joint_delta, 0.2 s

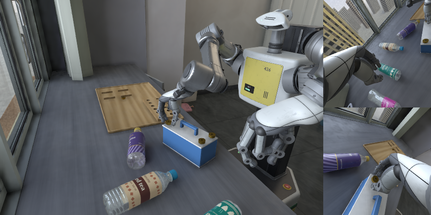R joints 122 5 -115 57 116 -96 136, 699 65 110, -1 0 -100, 26 -97 0, 29, tips 15 28 134, 26 73 135, 7 73 135, -11 44 70. L joints 86 77 -59 71 106 -76 -14, 721 484 232, 0 0 -100, -87 50 0, 24, tips 15 -31 134, 26 -70 135, 7 -71 136, -11 -43 71. Torso joints 481. Base. Camera 1076 702 521, -43 -79 -43, -88 48 0

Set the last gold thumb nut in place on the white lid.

R508504506493501488491500t500500500i500501500m500500500r500500500 L500500500501500500500499t500500500i500500500m500500500r500500500 B500500500
